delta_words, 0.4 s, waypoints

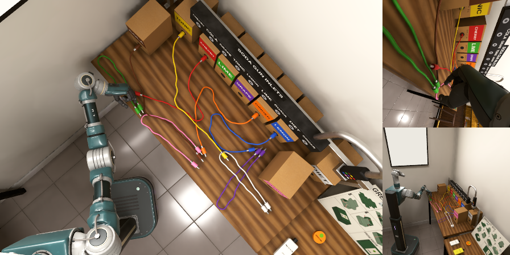R -266 1283 220, 36 69 -62, 86 0 50, 16, tips 15 25 125, 15 68 125, 7 44 74, -10 41 66, -21 39 59. Base. Camera 1338, 1 100 9, 100 -1 0

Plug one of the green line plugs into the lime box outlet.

R right 1 down 10 near 1 tipaway 0 open 1t500500500i500500500m500500500r500500500l500500498 B500500500
